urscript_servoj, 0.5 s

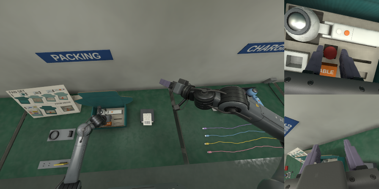R joints 50 68 -51 135 -40 -29 141, 502 -153 450, 71 50 -50, 12 -78 -61, 54. L joints -10 18 -1 103 -45 -68 -127, 416 279 77, 31 0 -95, 1 -100 0, 38. Torso joints 666. Base. Camera 222 -4 898, 44 -3 -90, -6 -100 0
servoj([0.8676, 1.1803, -0.8898, 2.3541, -0.6987, -0.5050, 2.4550]) # right
rq_move(107) # right
servoj([-0.1723, 0.3171, -0.0172, 1.8054, -0.7802, -1.1839, -2.2227]) # left
rq_move(152) # left
set_torso([0.666])
set_base([0.000, 0.000, 0.0000])

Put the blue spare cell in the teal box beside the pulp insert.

servoj([0.8656, 1.1791, -0.8909, 2.3545, -0.6962, -0.5073, 2.4531]) # right
servoj([-0.3313, 0.2707, 0.1879, 2.0671, -0.7558, -1.1884, -2.0765]) # left
rq_move(139) # left
